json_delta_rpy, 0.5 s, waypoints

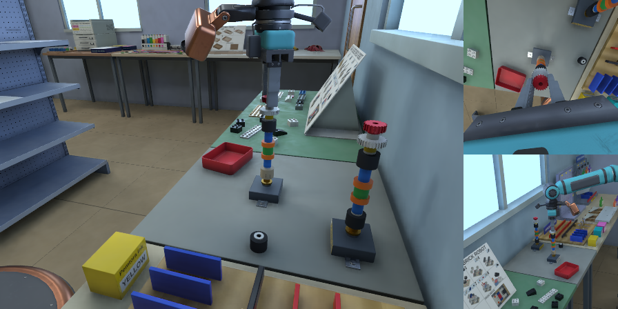R 646 407 218, -1 1 -100, 39 -92 -1, 28. Camera 725 -127 351, -26 87 -43, 96 28 -2

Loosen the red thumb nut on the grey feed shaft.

{"arm": {"position": {"x": 0.9, "y": -0.9, "z": 2.2}, "rotation": {"roll": -0.3, "pitch": -0.3, "yaw": -41.4}, "grip": 0.38}}
